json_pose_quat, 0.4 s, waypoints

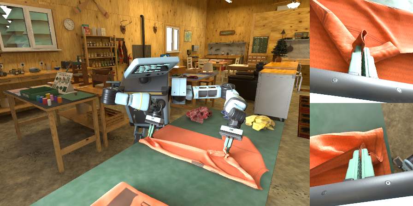R 371 74 843, 40 -23 -89, -49 -87 0, 4. L 505 504 851, 58 -34 -74, -50 -87 0, 4. Base. Camera 1402 252 1374, -95 -13 -29, -14 99 -2
{"right": {"position": [0.371, 0.074, 0.843], "rotation": [0.060, 0.939, -0.248, 0.230], "gripper": 0.004}, "left": {"position": [0.505, 0.504, 0.851], "rotation": [0.095, 0.902, -0.241, 0.346], "gripper": 0.004}, "base": [0.000, 0.000, 0.000]}

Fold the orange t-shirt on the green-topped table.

{"right": {"position": [0.387, 0.062, 0.856], "rotation": [0.067, 0.934, -0.250, 0.246], "gripper": 0.001}, "left": {"position": [0.527, 0.491, 0.882], "gripper": 0.002}}
